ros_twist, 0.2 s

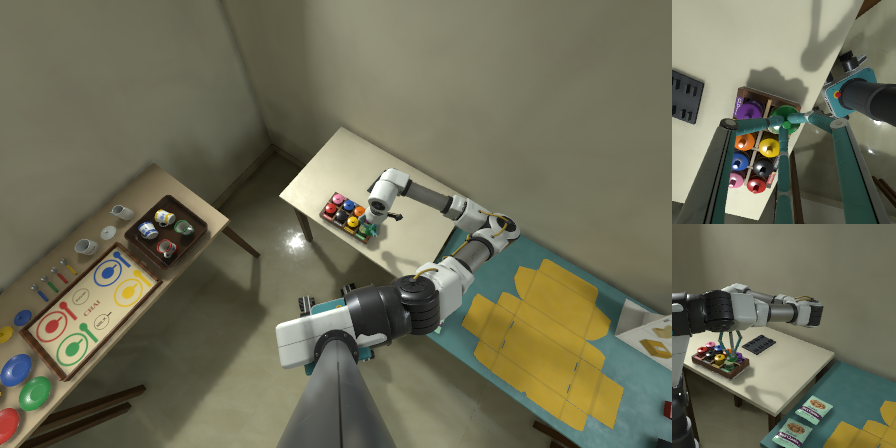R 354 -259 130, -1 0 -100, -51 86 0, 7, tips 0 -6 199, 11 6 199, -10 5 199. Base. Camera 33 -25 1143, 35 -9 -93, -25 -97 0

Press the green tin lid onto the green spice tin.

twist: {linear: {x: 0.061, y: 0.046, z: -0.005}, angular: {x: 0.00, y: 0.00, z: 0.00}}
gripper: {position: 0.000}
thumb: {thumb_x: 0.000, thumb_y: 0.000, thumb_z: 0.000}
index: {index_x: 0.000, index_y: 0.000, index_z: 0.000}
middle: {middle_x: 0.000, middle_y: 0.000, middle_z: 0.000}
cmd_vel: {linear: {x: 0.000, y: 0.000}, angular: {z: 0.00}}
